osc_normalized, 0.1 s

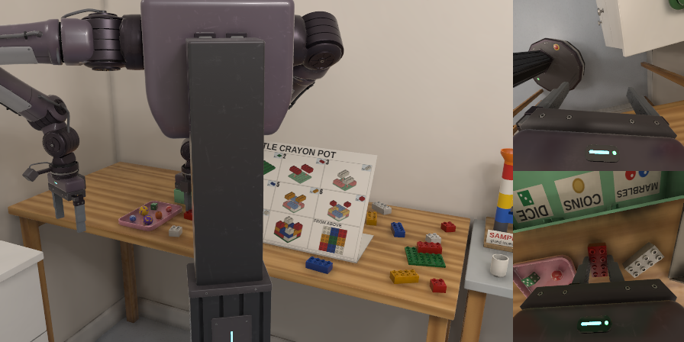R 521 41 21, 0 0 -100, -65 -76 0, 30. L 232 368 134, 0 0 -100, 82 57 0, 110. Base. Camera -1033 104 663, 94 -16 -31, -17 -99 1

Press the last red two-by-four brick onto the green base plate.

[0.001, 0.004, 0.058, 0.000, 0.000, 0.000, 0.63, 0.003, 0.001, -0.001, 0.000, 0.000, 0.000, -1.00, 0.000, 0.000, 0.000]
